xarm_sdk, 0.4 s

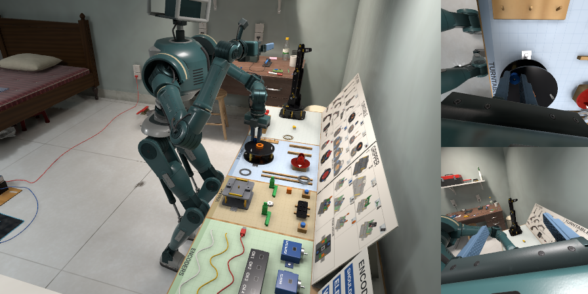R 381 -108 1293, 29 95 -7, 95 -29 9, 110. L 387 4 846, 0 0 -100, 98 -22 0, 20. Base. Camera 602 -1325 1547, -24 84 -49, 96 29 2
right.set_servo_cartesian([380.6, -107.6, 1292.9, 126.5, -83.3, 126.7])
right.set_gripper_position(850)
left.set_servo_cartesian([386.9, 4.2, 845.8, -179.9, 0.2, 77.2])
left.set_gripper_position(151)
base.move(0.0, 0.0, 0.0)

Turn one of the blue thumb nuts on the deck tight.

left.set_servo_cartesian([386.9, 4.2, 845.8, -179.9, 0.2, 48.1])
left.set_gripper_position(82)
base.move(0.0, -0.2, 0.0)
